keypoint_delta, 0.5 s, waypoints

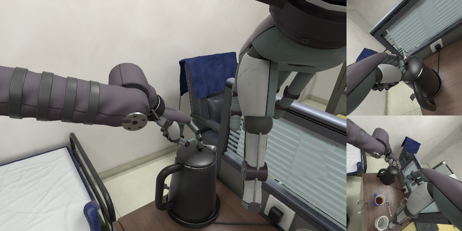R 83 148 204, 0 100 0, 18 0 98, 114, tips 15 -24 137, 21 109 141, 4 109 141, -13 110 136, -28 111 118. L 20 383 515, 6 100 4, -77 8 -64, 0, tips 34 -89 105, 30 -122 138, 5 -32 67, -9 -29 61, -21 -30 56. Camera 628, 2 46 89, 100 -3 0

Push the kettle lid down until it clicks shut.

R500500500 L499523498491499495491501495t500500500i500506503m500500500r500500500l500500500
